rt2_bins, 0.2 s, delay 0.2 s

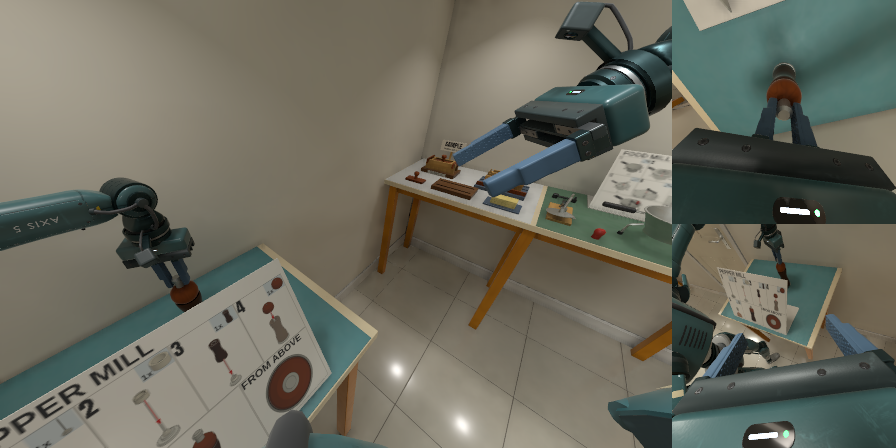R 362 -241 475, 22 76 -61, 94 -33 -7, 110. L 518 282 188, 0 0 -100, -16 99 0, 21. Base. Camera 116 -15 578, 82 -13 -56, -16 -99 0

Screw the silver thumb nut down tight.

0 128 128 128 128 128 128 0 128 128 128 128 128 102 172 128 128 128
